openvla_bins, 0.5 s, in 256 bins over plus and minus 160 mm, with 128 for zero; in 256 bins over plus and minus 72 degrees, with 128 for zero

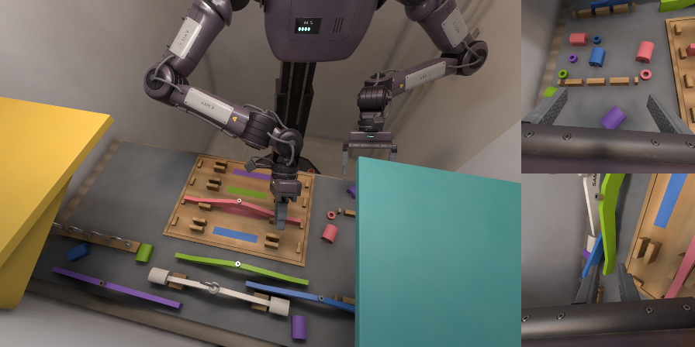R 48 129 613, -8 98 17, -12 -17 98, 24. L 313 -3 696, 1 98 21, -94 -6 33, 110. Base. Camera 1595, -1 -54 -84

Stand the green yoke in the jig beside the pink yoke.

95 151 111 144 74 108 65 128 128 128 128 128 128 255 128 128 128
